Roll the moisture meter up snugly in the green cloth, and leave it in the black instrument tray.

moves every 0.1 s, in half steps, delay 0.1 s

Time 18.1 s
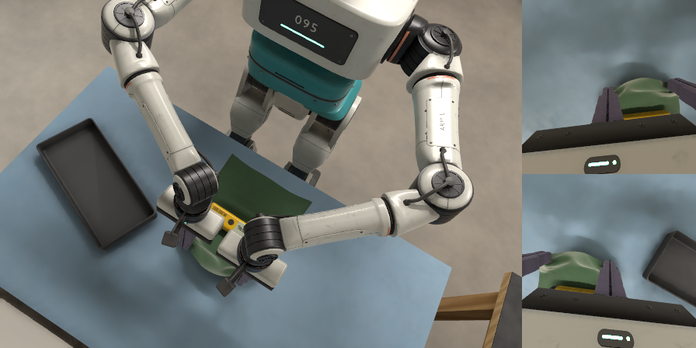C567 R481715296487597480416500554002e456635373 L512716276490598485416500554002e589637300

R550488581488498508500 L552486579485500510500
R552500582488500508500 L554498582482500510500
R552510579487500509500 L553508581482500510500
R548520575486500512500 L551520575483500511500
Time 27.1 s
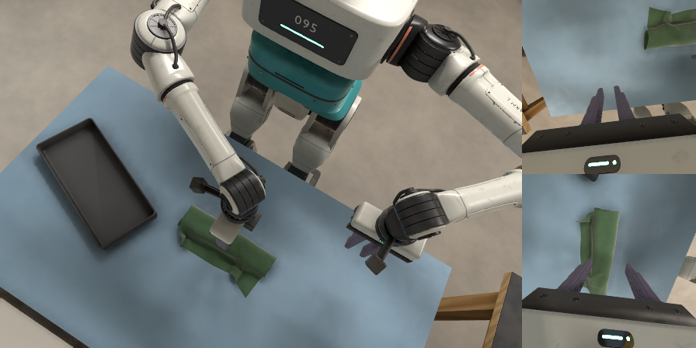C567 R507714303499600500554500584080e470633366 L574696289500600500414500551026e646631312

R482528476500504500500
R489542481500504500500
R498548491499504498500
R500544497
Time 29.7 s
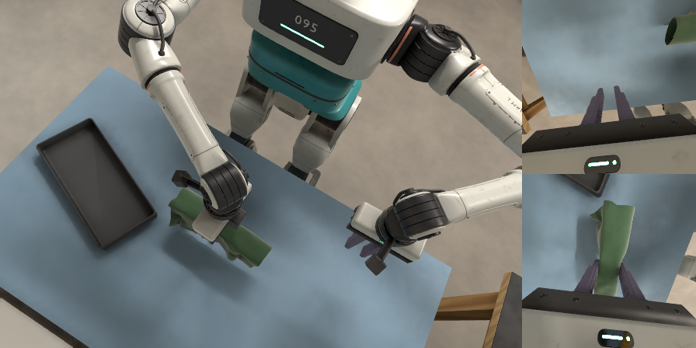C567 R498706303501600499558500582045e464628370 L574696289500600500414500551026e645631312

R421498552500510500500
R421506552503512500500
R422506550503512500500
R422506550501510502500
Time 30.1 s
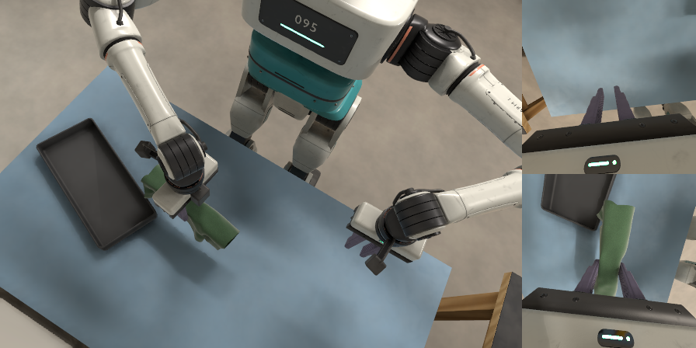C567 R481705314501600499565500576045e448625381 L574696289500600500414500551026e646631312

R421506552501510502500
R421506552502512499500
R421506552502512499500
R421506552501510502500e464498562
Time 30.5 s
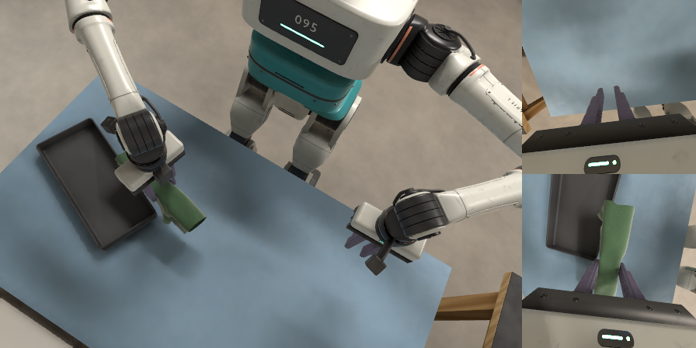C567 R463706325501600499571500570045e436625395 L574696289500600500414500551026e646631312

R422506550501510502500e470496560
R422504550500512500500
R425504551500510500500
R434504543501508502500
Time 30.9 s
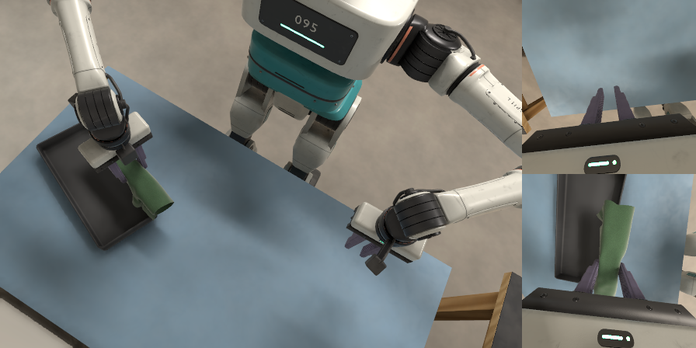C567 R446708337501600499577500564045e428626409 L574696289500600500414500551026e646631312

R448504534503508500500
R470502520
R490502506500502500500
R500500500
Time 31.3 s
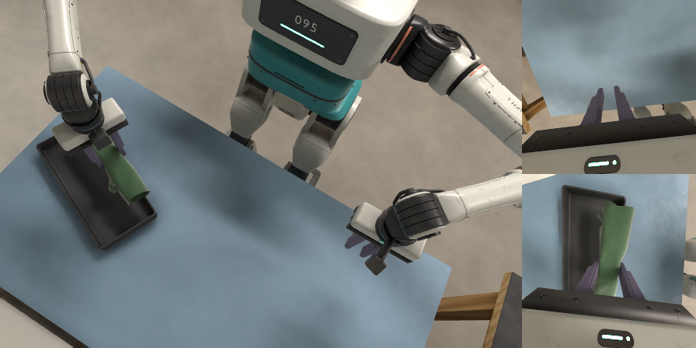C567 R434709344501600500580499560045e425627418 L574696289500600500414500551026e646631312

hold
hold
hold
hold
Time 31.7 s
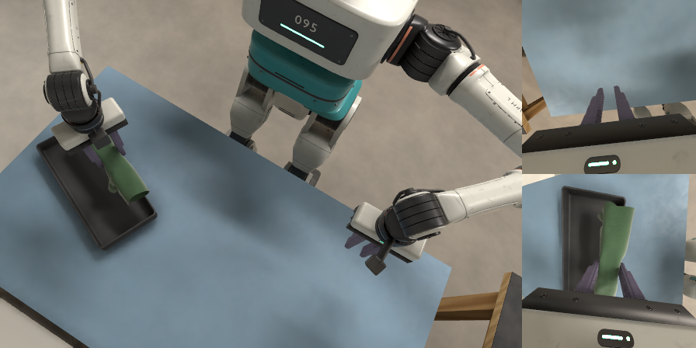C567 R434709344501600500580500560045e425627418 L574696289500600500414500551026e646631312

hold
R489514491
R479530481501500502500
R476538478
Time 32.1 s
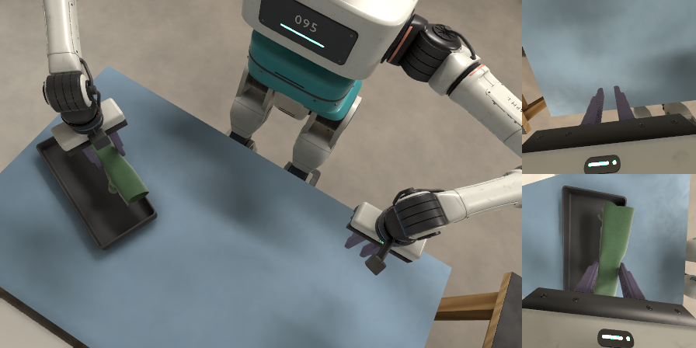C567 R433710343501600500580500560045e425628417 L574696289500600500414500551026e645631312

R475536480
R473534481498502501500
R473532478
R472530479
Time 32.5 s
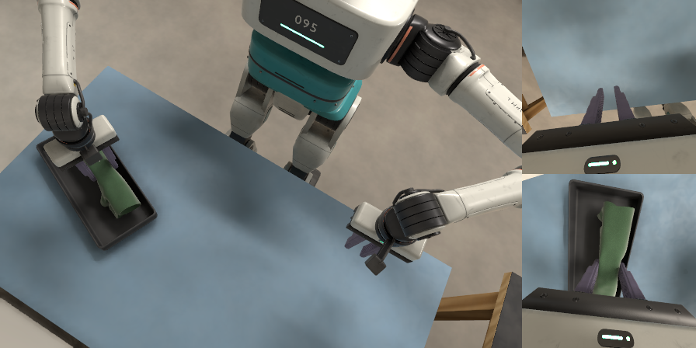C567 R428718339500600500580500559045e426632411 L574696289500600500414500551026e645631312

R472526479
R473520481
R477514483
R487506490
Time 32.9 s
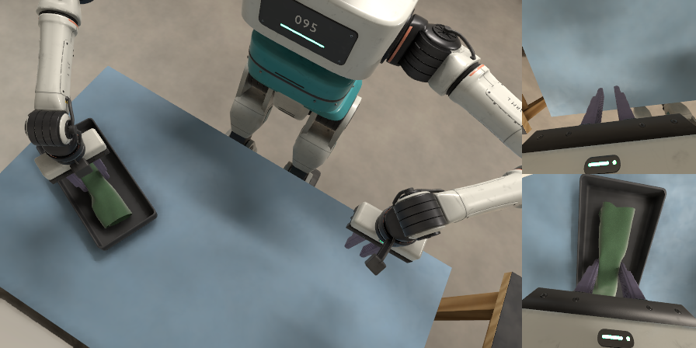C567 R422724335500600500581500559045e428636406 L574696289500600500414500551026e645631312

R497502497
hold
hold
R500500500500500500515
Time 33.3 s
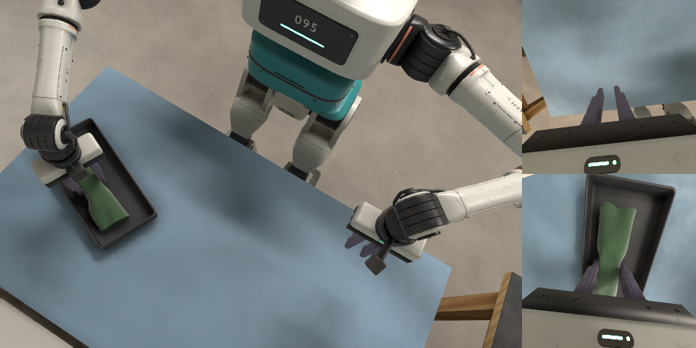C567 R420725333500600500581500559045e429637405 L574696289500600500414500551026e645631312

hold
hold
hold
hold
hold
